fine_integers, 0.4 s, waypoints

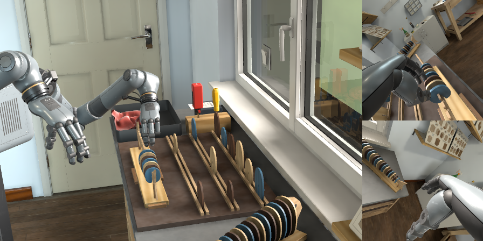R 605 -134 1209, 0 0 -100, 100 0 0, 96, tips 17 -13 122, 29 106 123, 6 107 125, -18 107 121. L 359 432 979, 10 -12 -99, -70 70 -15, 26, tips 17 -26 123, 25 -68 124, 6 -68 124, -13 -40 67. Base. Camera 1607 -946 1727, -58 73 -34, 79 61 -5
60453,-13441,120867,-22207,-22218,1,9600,1684,-1271,12193,2906,10597,12349,560,10700,12461,-1797,10679,12108,35927,43206,97879,-11765,28489,-2256,2582,1697,-2567,12315,2544,-6795,12424,560,-6803,12443,-1309,-4008,6662,0,0,0

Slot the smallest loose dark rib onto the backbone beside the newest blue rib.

60485,-13446,120862,-22205,-22216,4,9600,1682,-1267,12195,2905,10593,12351,560,10697,12462,-1797,10676,12109,45934,43772,97921,-18099,24779,-1825,2611,1703,-2540,12319,2578,-6802,12423,560,-6850,12442,-1314,-3991,6661,4,2,-3
